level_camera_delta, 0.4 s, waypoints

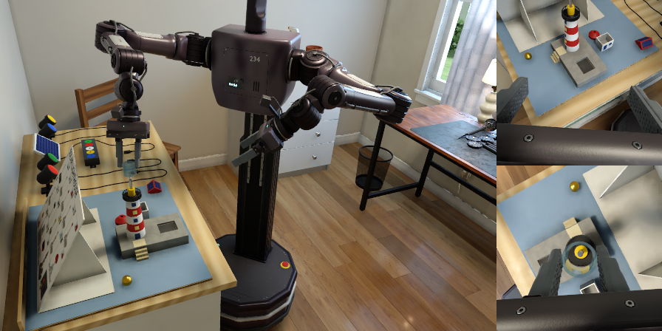R -314 576 989, 1 92 -38, -100 0 -3, 37. L 7 514 971, -77 63 10, 17 4 98, 110. Base. Camera 879, 3 50 87, 100 -5 0

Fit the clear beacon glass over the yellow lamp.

R499522499500500500495 L500500500 B500500500
